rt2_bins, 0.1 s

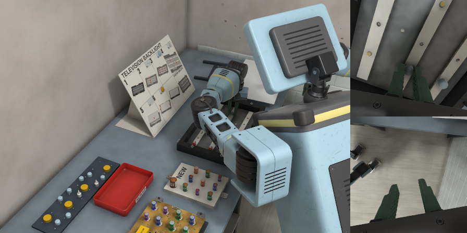R 439 -262 143, 1 0 -100, 85 -52 1, 36. L 602 -18 30, 0 0 -100, 62 78 0, 15. Base. Camera -577 804 1025, 74 -34 -59, -42 -91 1

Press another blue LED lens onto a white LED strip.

0 128 128 128 128 128 128 172 128 128 128 128 128 128 255 128 128 128
